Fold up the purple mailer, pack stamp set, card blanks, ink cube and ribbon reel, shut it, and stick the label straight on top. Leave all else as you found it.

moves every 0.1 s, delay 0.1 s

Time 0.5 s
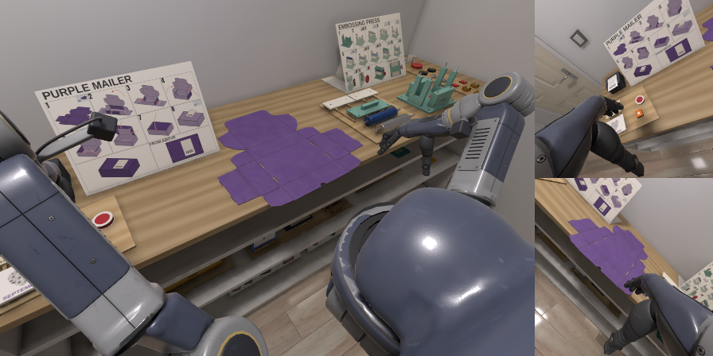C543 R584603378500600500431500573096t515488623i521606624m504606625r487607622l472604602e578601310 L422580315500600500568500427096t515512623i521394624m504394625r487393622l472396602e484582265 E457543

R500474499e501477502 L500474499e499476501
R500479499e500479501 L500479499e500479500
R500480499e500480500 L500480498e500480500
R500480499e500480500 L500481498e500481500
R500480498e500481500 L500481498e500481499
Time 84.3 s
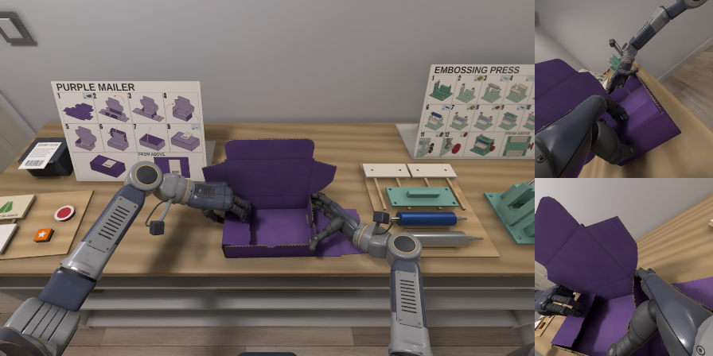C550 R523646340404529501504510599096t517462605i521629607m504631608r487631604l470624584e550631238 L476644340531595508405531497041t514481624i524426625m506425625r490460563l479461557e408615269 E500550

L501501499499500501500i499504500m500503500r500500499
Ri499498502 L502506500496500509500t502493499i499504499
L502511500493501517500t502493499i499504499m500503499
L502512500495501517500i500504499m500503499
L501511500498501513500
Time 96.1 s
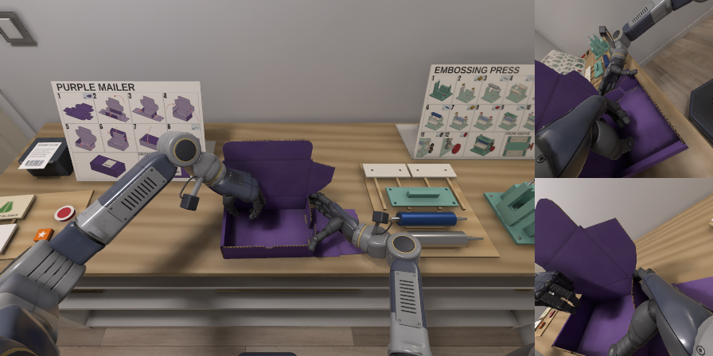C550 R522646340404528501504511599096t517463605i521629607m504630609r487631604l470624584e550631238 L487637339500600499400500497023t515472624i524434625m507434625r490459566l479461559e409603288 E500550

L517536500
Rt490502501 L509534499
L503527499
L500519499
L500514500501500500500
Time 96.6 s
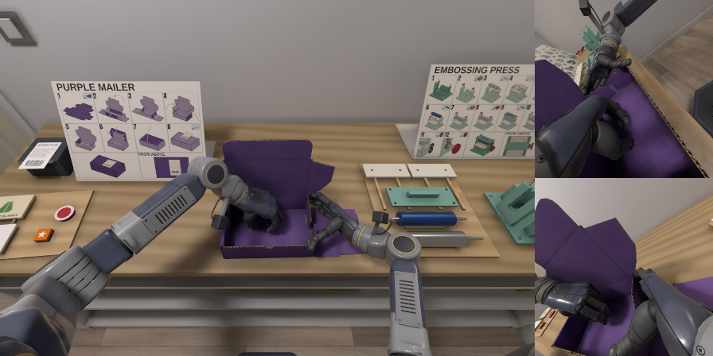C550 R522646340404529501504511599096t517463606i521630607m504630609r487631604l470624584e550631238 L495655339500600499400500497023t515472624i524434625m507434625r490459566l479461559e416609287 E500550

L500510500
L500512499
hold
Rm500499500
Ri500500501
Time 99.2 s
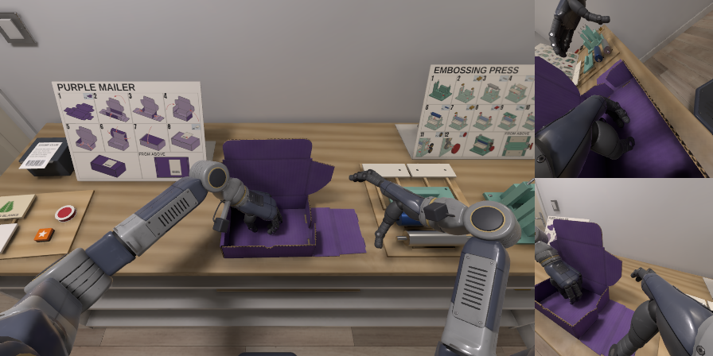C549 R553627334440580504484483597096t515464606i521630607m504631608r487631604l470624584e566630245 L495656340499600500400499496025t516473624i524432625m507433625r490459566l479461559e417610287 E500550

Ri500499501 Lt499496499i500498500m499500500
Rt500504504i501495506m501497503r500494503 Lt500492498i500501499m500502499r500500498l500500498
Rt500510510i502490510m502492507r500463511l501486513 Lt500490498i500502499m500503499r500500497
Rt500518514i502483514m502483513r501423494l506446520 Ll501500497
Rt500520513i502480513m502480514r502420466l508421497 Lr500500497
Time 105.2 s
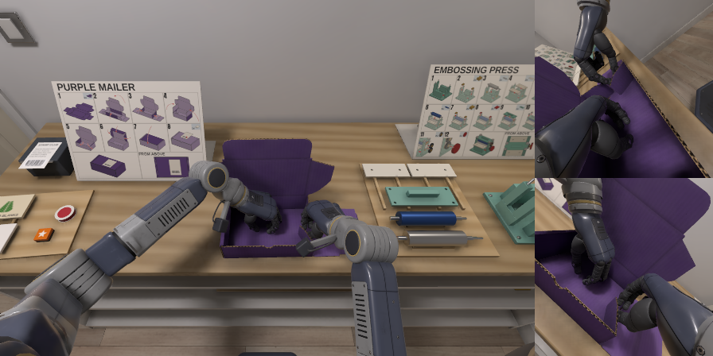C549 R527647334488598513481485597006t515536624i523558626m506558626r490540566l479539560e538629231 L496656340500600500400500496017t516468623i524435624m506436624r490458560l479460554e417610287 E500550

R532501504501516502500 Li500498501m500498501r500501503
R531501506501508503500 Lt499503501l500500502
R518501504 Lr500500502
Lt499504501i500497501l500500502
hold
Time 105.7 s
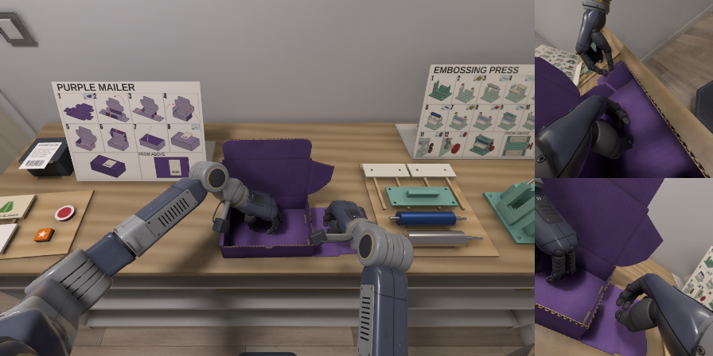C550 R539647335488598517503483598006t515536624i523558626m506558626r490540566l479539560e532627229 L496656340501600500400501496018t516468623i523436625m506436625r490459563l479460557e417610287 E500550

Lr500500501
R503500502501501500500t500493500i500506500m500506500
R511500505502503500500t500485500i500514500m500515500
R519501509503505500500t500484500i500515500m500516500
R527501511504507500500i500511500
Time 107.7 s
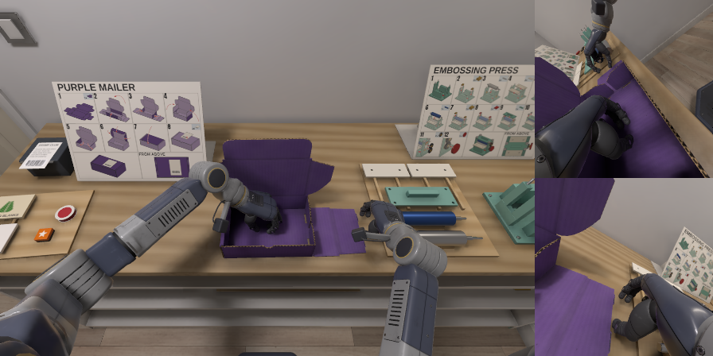C549 R567656344491596528518474595039t514521624i523574626m506575626r490540566l479539560e539630235 L496656340501600500400501496018t516468623i523436625m506436625r490459565l478460558e417610287 E500550

R492503501t502496501
R494502501
R496500501t504494501
R496497500t506494501
R496494500
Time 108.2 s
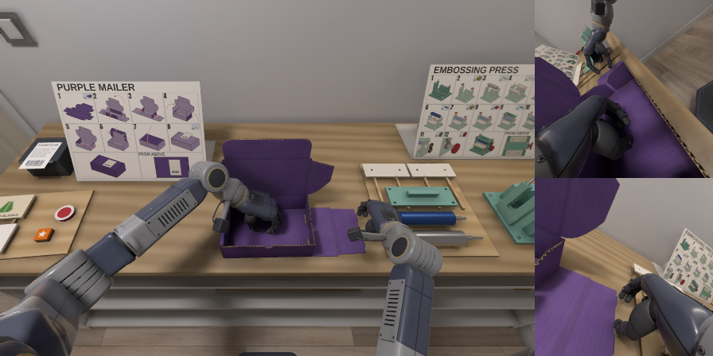C550 R564655343491596528518474595038t511521624i523574626m506575626r490540566l479539560e537629235 L496656340501600500400501497018t516469623i523436625m506436625r490459565l478460558e417610287 E500550

R496490500t507494500
R495488500500499502500t508495500
R492485500500499504500t509495500
R489483500501499505500
R484481499501498507500t510495501
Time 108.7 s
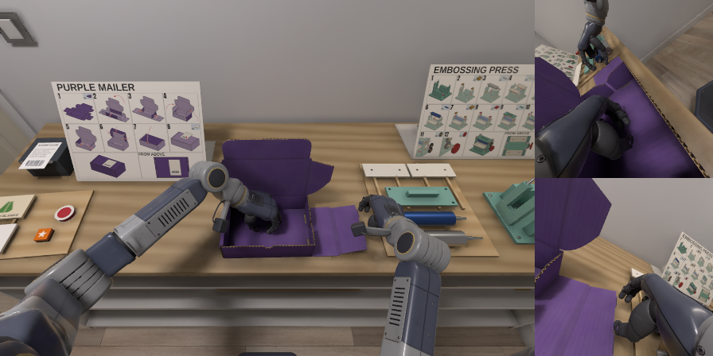C550 R563649344489595529518474595040t511520624i523574626m506575626r490540566l479539560e539630235 L495656340500600500400500497018t516469623i523436625m506436625r490459565l478460558e416610287 E500550

R479481499501498508500t511495501
R473484500500498508500t512495501
R468488500500498507500t512495501
R464497500501498507500t512495501
R464505500501498507500t508495501
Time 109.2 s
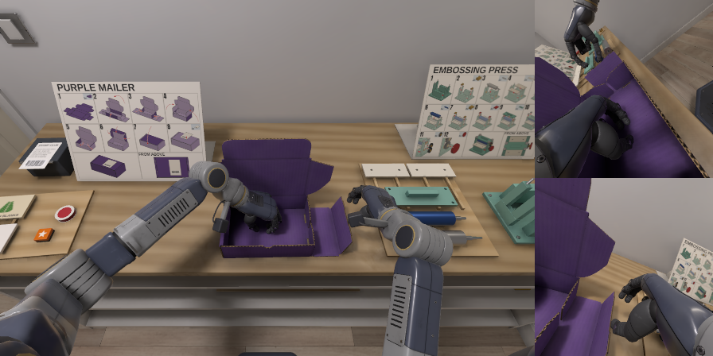C549 R552639343476592530518474595040t519519624i523574626m506575626r490540566l479539560e542630236 L495656340500600500400500496018t516469623i523436625m506436625r490459565l478460558e416610287 E500550

R470511500e478495491
R479511500500500502500
R497502500501500503500t500498501
R514493500501499504500t498499500
R529496501501498506500t497500500
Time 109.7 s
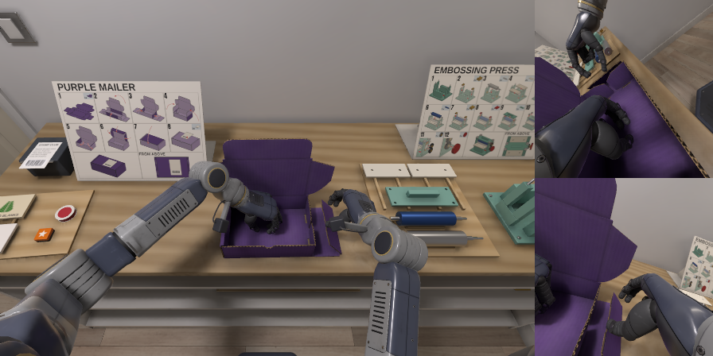C549 R543641343469590531518474595044t524516625i523574626m506575626r490540566l479539560e535628232 L496656340501600500400501497018t516468623i523436625m506436625r490459565l478460558e417610287 E500550

R537505501501498508500t496501500
R534517501502498509500t494501500
R526527501502498508500t494502500
R513531501502498507500
R502528500501498506500t497502500
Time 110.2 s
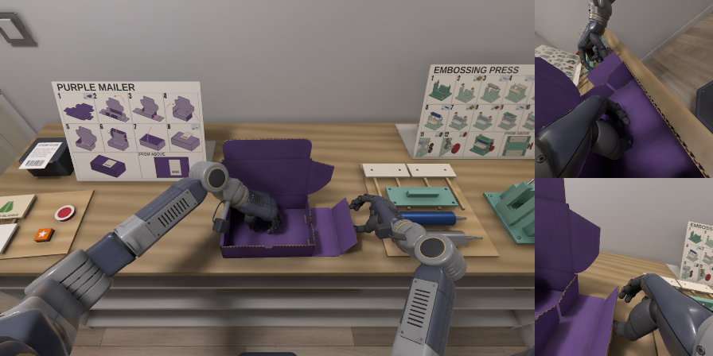C550 R557647343456584531518474595042t518517625i523574626m506575626r490540566l479539560e541630237 L496656340501600500400501497018t516469623i523436625m506436625r490459565l478460558e417610287 E500550

R493521500501499505500
R488513500500499503500
R483505500500493501500
R478503501500488500500t499498500
R482503502500491500500t499496500
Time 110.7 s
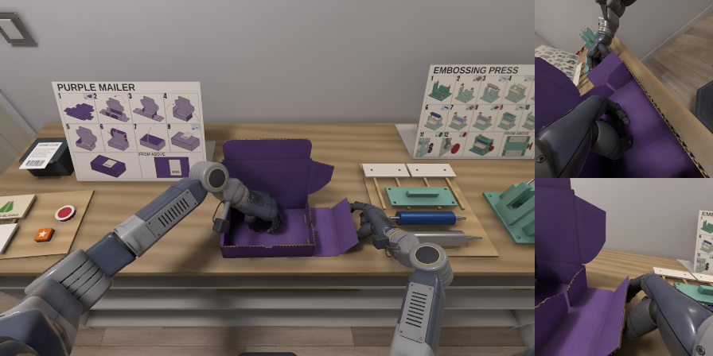C549 R552656343447580529512474596037t516523624i523574626m506575626r490540566l479539560e541630237 L496656340501600500400501496018t516469623i523436625m506436625r490459565l478460558e417610287 E500550

R486502501t498495500
R489499500t498494500
R491495500i501501500
R491490500499499498500t501493501i502501500
R491486500499500496500t504494501
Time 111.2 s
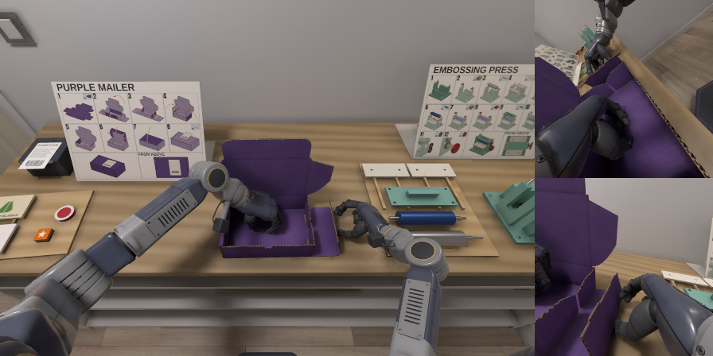C550 R548654343446580526507474596038t511521624i523574625m506575626r490540566l479539560e542630237 L495656340500600500400500497018t516469623i523436625m506436625r490459565l478460558e416610287 E500550

R489483499500501496500t505494501
R487483499500501496500t507495501
R485483499499501495500t508495501
R482483499499501495500t509495501
R480486499499501494500t510495501e495499498
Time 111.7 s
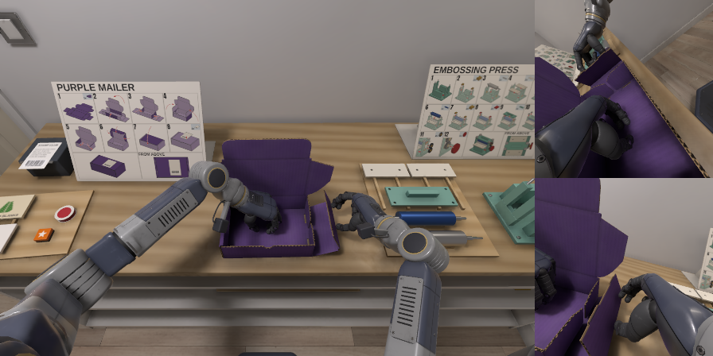C550 R545645343455585527507473596040t510520624i524575625m506575626r490540566l479539560e541630236 L495656340500600500400500497018t516469623i523436625m506436625r490459565l478460558e416610287 E500550

R478488499499501494500t511494501e495499497
R477491500499501495500t512494501e496499496
R480495500499501497500t511494501i499500500
R495501500499500500500t509493501
R512505501500500503500t505493501
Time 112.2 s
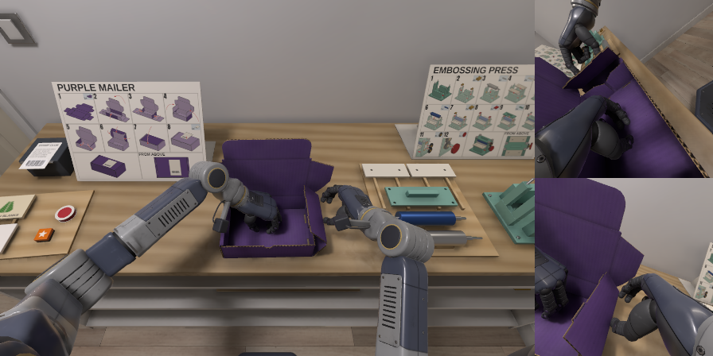C549 R537639343464589526506474596039t520521624i524575625m506575626r490540566l479539560e541630235 L496657340501600500400501496018t516469623i523436625m506436625r490459565l478460558e417610287 E500550

R525506501t501492501
R531506501500497501500t499493501
R533505501500481497500t498497500
R531504501500465494500t495503500e567499532
R524500502501468495500t494506500e554495531
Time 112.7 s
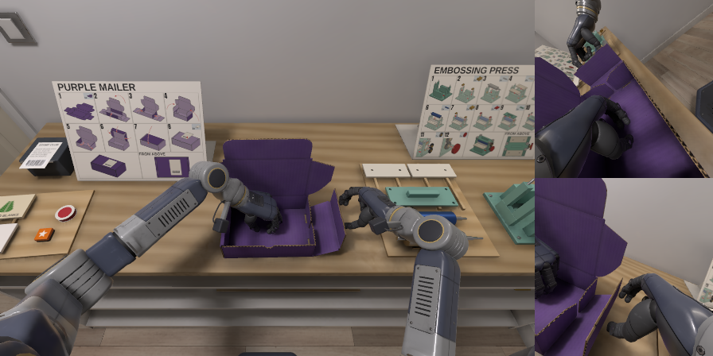C549 R552642343460590518486475596047t521513625i524575625m506575626r490540566l479539560e552631240 L496656340501600500400501497018t516468623i523436625m506436625r490459565l478460558e417610287 E500550

R510497503502484498500
Rt498504499
hold
hold
R500500500503496499500t499495500i500504500m500505500
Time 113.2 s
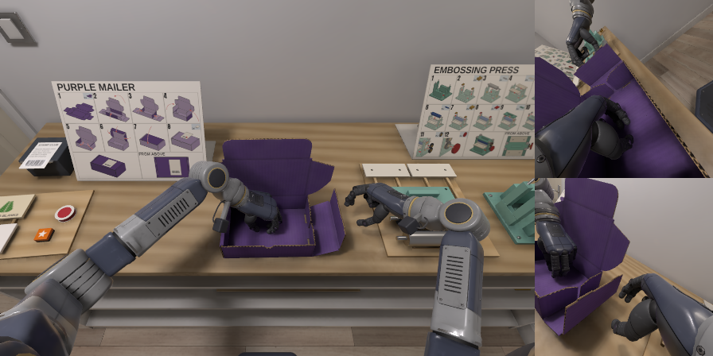C550 R556642343459591511465474590040t516520624i524575625m506575626r490540566l479539560e566629248 L496656340501600500400501497018t516469623i523436625m506436625r490459565l478460558e417610287 E500550

R500500499508490497500
R500500498513485495500i500504500
R500500497517481493500t500498500
R500501497519480493500
R500501497518480493500
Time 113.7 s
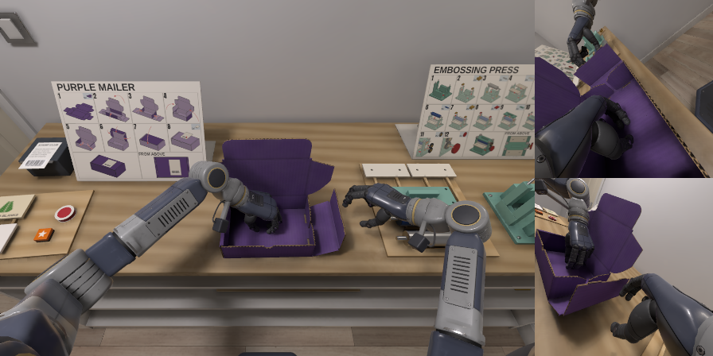C550 R556641343463591521441460570050t515515624i524579625m506579626r490540566l479539560e567629248 L496656340501600500400501497018t516469623i523436625m506436625r490459565l478460558e417610287 E500550

R500501497518479493500
R500502498518479493500
R500502498518479493500
R499503498518479494500
R496507498517481494500
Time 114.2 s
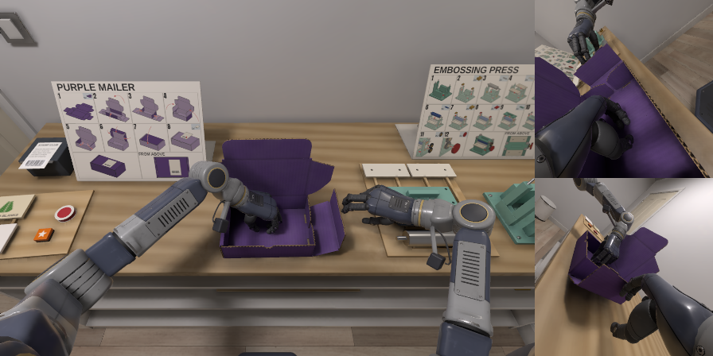C550 R556642342463585538416452524050t515515624i524579625m506579626r490540566l479539560e571628251 L496656340501600500400501497018t516469623i523436625m506436625r490459565l478460558e417610287 E500550

R492510498514484495500
R485509499508491501500
R479506500502497506500
R476504500500500509500
R475503500499500511500
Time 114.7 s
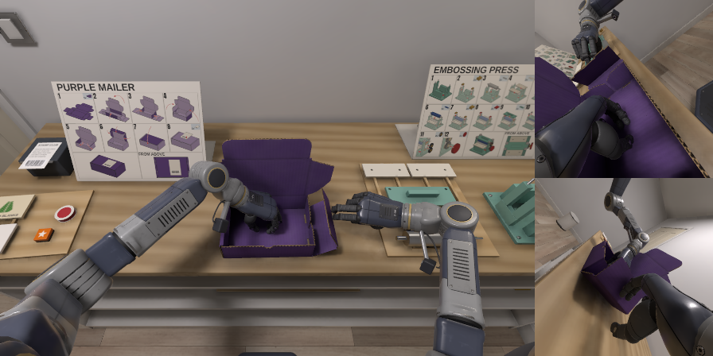C550 R549645341454577545414449500049t515515624i523577625m506579626r490540566l479539560e572628252 L496656340501600500400501497018t516469623i523436625m506436625r490459565l478460558e417610287 E500550

R475503500498500510500
R475503500498499507500i501503501
R476502501496497504500
R480499501495496502500
R483497501495496500500i501499500
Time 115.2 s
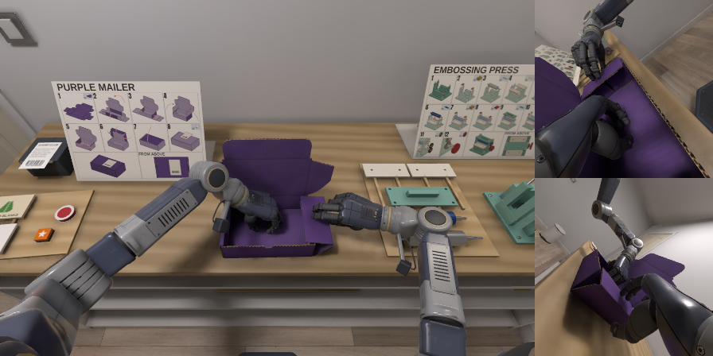C549 R536645341442571540422437500051t515515624i523581626m506579626r490540566l479539560e568629252 L496656340501600500400501497018t516469623i523436625m506436625r490459565l478460558e417610287 E500550

R485496501494496498500
R485495501494496496500i501499499e510496509
R485494502493495495500
R484494502492495493500i500499499
R482496502491494489500i500498500
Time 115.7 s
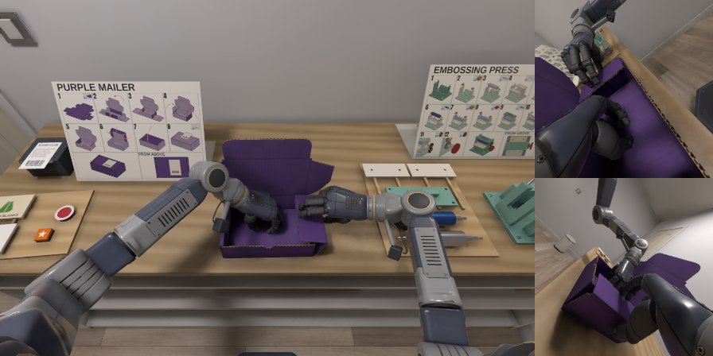C550 R527643341444579525419442500053t515512624i525581625m506579626r490540566l479539560e572627256 L496656340501600500400501497018t516469623i523436625m506436625r490459565l478460558e417610287 E500550

R485499502491494485500t500503500i499498500
R490501502492495483500t500505500m500498499l500500499
R495501501495498489500t501509499i499496500m500496499r500500498l500500498
Rr500500497l501500497
Rm500496499
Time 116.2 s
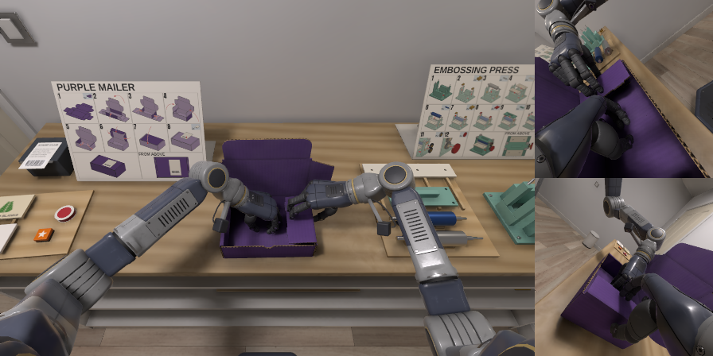C550 R522643341463592510407462500049t515514624i524578625m506578625r490540565l479539559e577622267 L496656340501600500400501497018t516469623i523436625m506436625r490459565l478460558e417610287 E500550

R500500500500500500500t500505500m500497500r500500497l501500497
R499501500500500499500t500506500i500498500r500500497
R499503500498499496500t500507500r500501498l500501499
R499504500497499493500t500508499i500497500m500497500
R499503500498499495500t501508499i500497500m500496500
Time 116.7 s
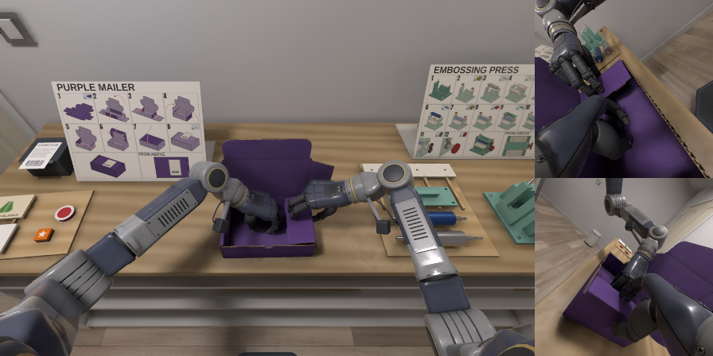C550 R523644341466594508406466500044t515517624i524576625m506576625r490540561l479540555e578622268 L496656340501600500400501497018t516469623i523436625m506436625r490459565l478460558e417610287 E500550

R499502499
Rm500496499
R499501499499500500500m500497499
Rr500501499l500500499
Rr500501498l500501498
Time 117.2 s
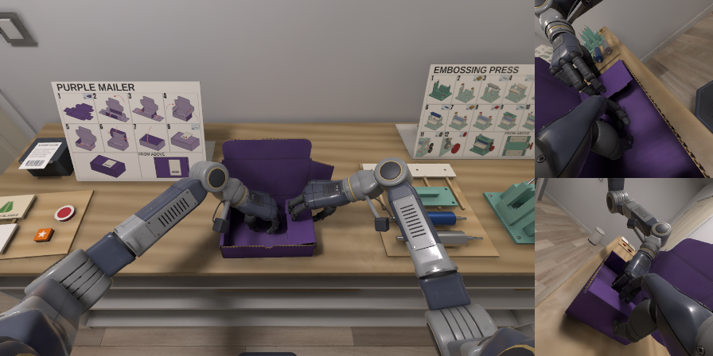C550 R523644341469595507405469500040t514518624i523573625m506573625r490541561l479540556e578621269 L496656340501600500400501497018t516469623i523436625m506436625r490459565l478460558e417610287 E500550

R498502500499500498500
R498508500496499490500r499500500l501500500
R497513501494498483500r500500501l500499501
R497513501496499483500t502507500i500498500m500497500r500500502l500499502
R499511500499500486500r500500502
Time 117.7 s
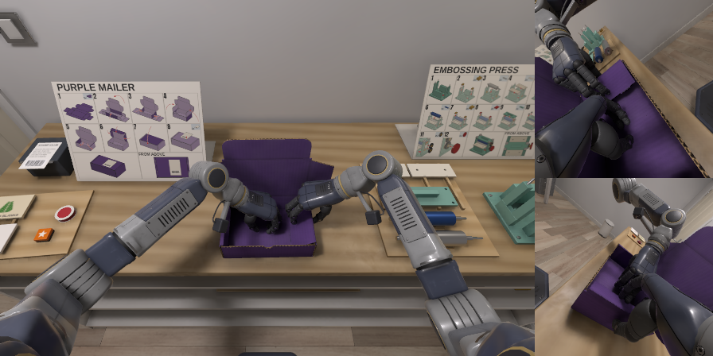C549 R523647341482598501402482500037t515520624i523573625m506572624r490541560l479540555e579618274 L496656340501600500400501497018t516469623i523436625m506436625r490459565l478460558e417610287 E500550

R501509500500500490500t501507500i500497500m500497500
R501507500500500493500t500508499i500496500m500496500
R502505500t500509498i500495499m500495499
R502502500500500499500t500510498i500495499m500494499r500500499
R503501500t501511498i499495499m500494499l501500499
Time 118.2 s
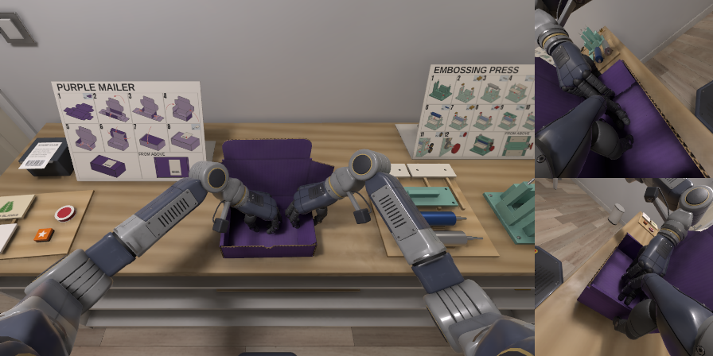C550 R524651341500600500400500500027t515526624i524568625m506568624r490541562l478540556e580617277 L496656340501600500400501497018t516469623i523436625m506436625r490459565l478460558e417610287 E500550

R504500500t501511498m500494499
R504499500t501512497i499495499m500493498r500500499
R505499501t501513497i500494499m500492498r500500499
R505499501t501514496i500494499m500492498r500500499l500501499
Rt501514496i500493498m500491497r500500499
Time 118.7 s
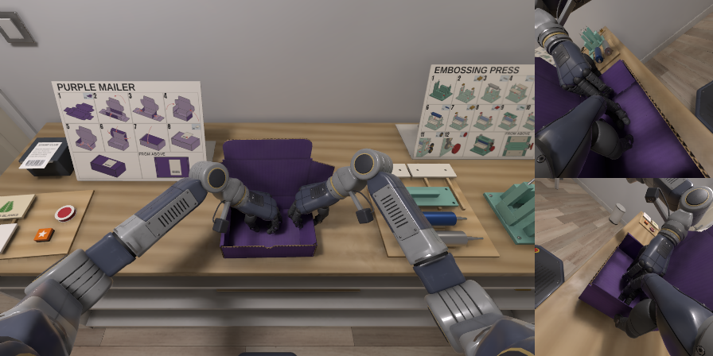C550 R526651341500600500400500500020t515530623i523565625m506565625r490542560l479540555e580617276 L496656340501600500400501497018t516468623i523436625m506436625r490459565l478460558e417610287 E500550

R503499500t501515496i499491498m499489496r500500499
Rt501515495i499490497m499488495r500500499l500500499
Rt501516495m499487495r500500499
Rt502518494i499489497m499486495r500500499l500500499
Rr500500499
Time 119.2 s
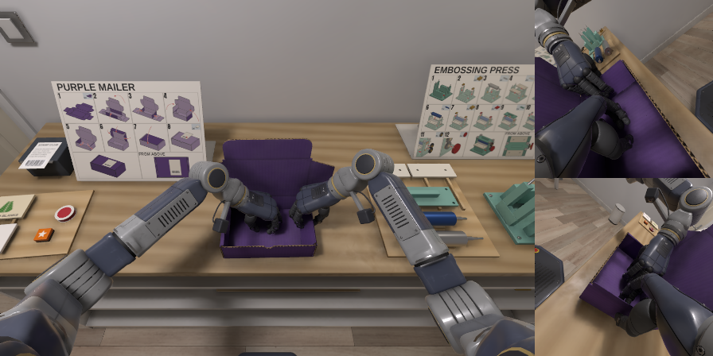C550 R526651341500600500400500500017t515532623i524564625m506564625r490542559l478541553e580617276 L496656340501600500400501497018t516469623i523436625m506436625r490459565l478460558e417610287 E500550

Rt502520493i498488497m500486494r500500499
hold
R503498501500500501500t502522492i498488496m500485493r500500499l500501499
R503497501499500507500e504500497
R504496500499500513500t503522491i498487495m498484492r499501498l500501499
